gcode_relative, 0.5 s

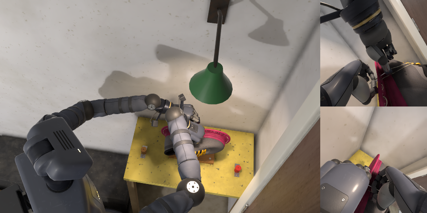R 599 71 210, -1 15 -99, 77 -63 -10, 0, tips 16 39 106, 20 51 109, 6 45 65, -10 42 58, -22 41 53. L 635 110 209, 39 -39 -83, -65 53 -55, 0, tips 18 -38 105, 19 -51 107, 7 -43 73, -10 -41 64, -21 -39 58. Base. Camera 119 -448 1487, 28 47 -83, 87 -50 1

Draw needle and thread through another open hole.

T1 M100 (thumb) 0.1 2.0 -1.0
T1 M100 (index) 0.5 -2.0 -2.0
T1 M100 (middle) 0.0 -0.1 -1.2
T1 M100 (ring) 0.1 1.0 -1.1
T1 M100 (little) -0.4 0.0 -0.9
T2 G91 G1 X0.0 Y1.5 Z0.7
T2 M100 (thumb) -0.5 0.0 1.7
T2 M100 (index) -0.7 -1.0 1.3
T2 M100 (middle) 0.1 -0.2 -4.3
T2 M100 (ring) 0.1 -0.1 -2.9
T2 M100 (little) -0.3 -0.1 -2.7
